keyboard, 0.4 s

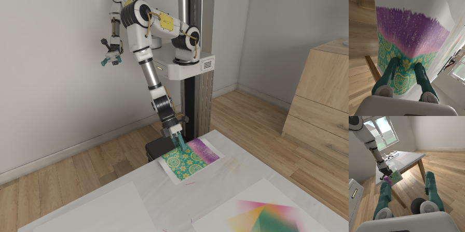R -343 294 972, 13 7 -99, -98 13 -12, 72. L 1 514 540, 36 75 -56, 41 -67 -62, 34. Camera 1271, -3 56 83, 100 5 0

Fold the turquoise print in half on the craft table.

R> w1 L> a1 r1 w2 x12
